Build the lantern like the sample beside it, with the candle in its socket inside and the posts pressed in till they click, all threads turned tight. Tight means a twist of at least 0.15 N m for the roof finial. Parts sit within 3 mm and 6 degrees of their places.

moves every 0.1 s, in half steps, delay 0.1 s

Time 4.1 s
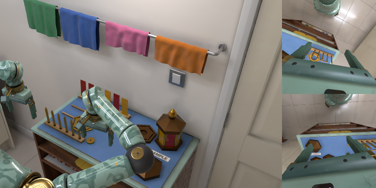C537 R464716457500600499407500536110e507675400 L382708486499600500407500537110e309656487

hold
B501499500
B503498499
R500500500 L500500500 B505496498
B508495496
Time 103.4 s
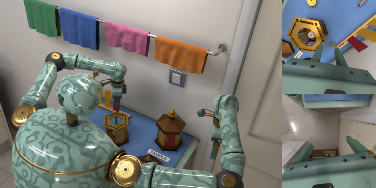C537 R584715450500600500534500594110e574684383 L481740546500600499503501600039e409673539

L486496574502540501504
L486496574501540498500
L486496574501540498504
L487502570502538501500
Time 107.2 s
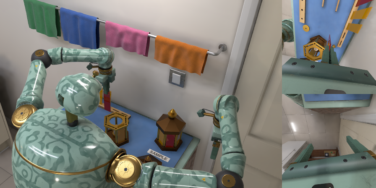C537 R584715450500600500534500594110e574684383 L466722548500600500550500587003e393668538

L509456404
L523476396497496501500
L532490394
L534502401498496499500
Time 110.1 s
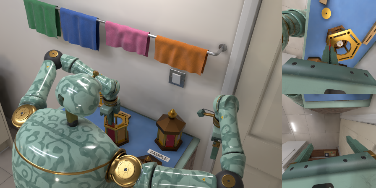C537 R584715450500600500534500594110e574684383 L474745512499600499545501589003e409669538

L498516499
hold
hold
hold
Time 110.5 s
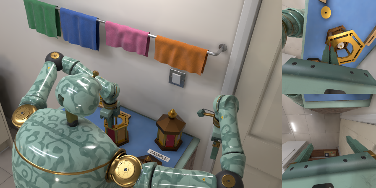C537 R584715450500600500534500594110e574684383 L474748512500600500545500589003e409671539

L500500500500500500513
hold
hold
hold
L498492499
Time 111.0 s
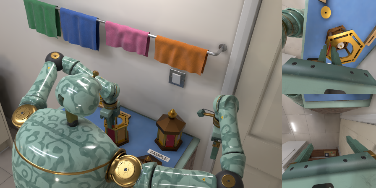C537 R584715450500600500534500594110e574684383 L474748512500600500545500589016e410672539

L498480499
L496470517500500500504
L493466545
L487474572500502500506
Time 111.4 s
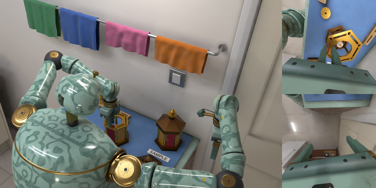C537 R584715450500600500534500594110e574684383 L474744513500600500545501589019e408670538

L484486592500504500500
L483494601500504500506
L482496602500504500500
L482494602502504501506
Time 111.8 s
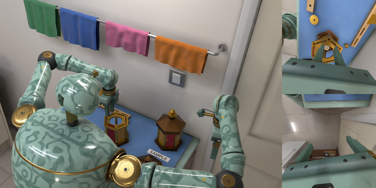C537 R584715450500600500534500594110e574684383 L471741531500600499547501588031e400672540

L483494601502504501500
L483496601502504501505
L482496602
L482496602501504498506
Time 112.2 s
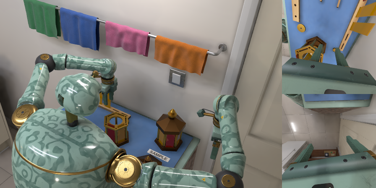C537 R584715450500600500534500594110e574684383 L468740552499600499550502587042e397677541

L483496601
L484500596503504499504
L485506590
L490510565
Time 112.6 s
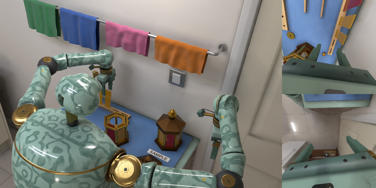C537 R584715450500600500534500594110e574684383 L464739574500600498552502585052e399681542

L497516531
L500516507
L500512500
hold
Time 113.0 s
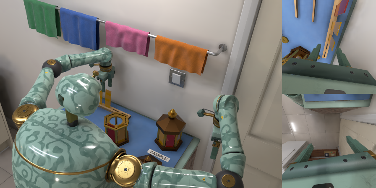C537 R584715451500600500534500594110e574684383 L463742583499600499553501585052e402685543

L501502498
hold
hold
hold
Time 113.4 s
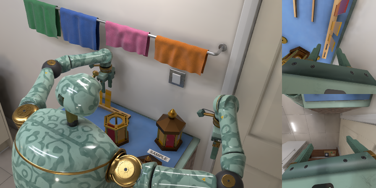C537 R584715450500600500534500594110e574684383 L463743583500600499553501585052e402685543

L498520499500502500500
L497538501
L499534502
L500514500
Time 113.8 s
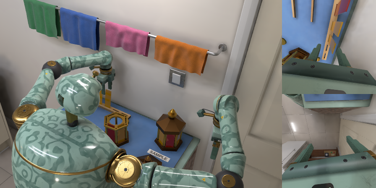C537 R584715450500600500534500594110e574684383 L463748582499600499553501585052e402687543

hold
hold
hold
L500500500500500500460
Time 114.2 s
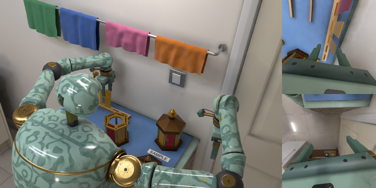C537 R584715450500600500534500594110e574684383 L463750582499600499553501585052e402688543

L500500500500500500460
L498498499500500500460
L498498499500500500481
hold
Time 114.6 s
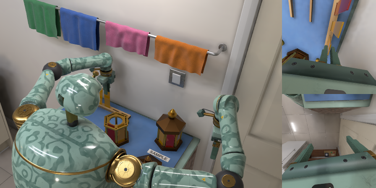C537 R584715450500600500534500594110e574684383 L463750583499600499553501585010e402688543

hold
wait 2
L500478500e499484497
L499458494500502500500e498470496
L501452472500512500500
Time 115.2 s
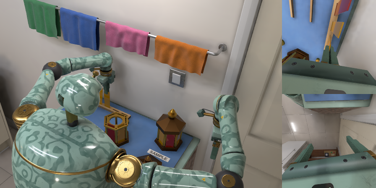C537 R584715451500600500534500594110e574685383 L463748583499600499553501585003e402687543

L502460449500522500500
L503474431500530500500
L505484425500534500500
L506478423497536501500
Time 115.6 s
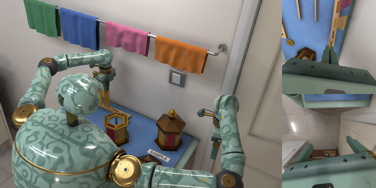C537 R584715450500600500534500594110e574684383 L463740574500600500565500576003e398682542

L505464425497536501500
L504446427500534500500
L502432426500532500500
L504424427497532501500
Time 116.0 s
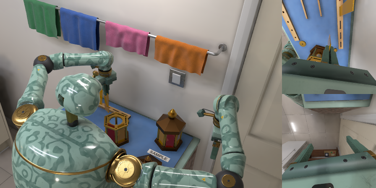C537 R584715451500600500534500594110e574684383 L464733558500600500582500557003e393677541

L504424427497534501500
L505432425499534502500
L506442423500534500500
L506462423500536500500
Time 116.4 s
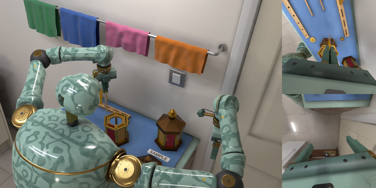C537 R584715450500600500534500594110e574684383 L465718543500600500593500536003e393668539

L506482423499536502500
L506498428499532502500
L504506438498528499500
L500512462498518499500
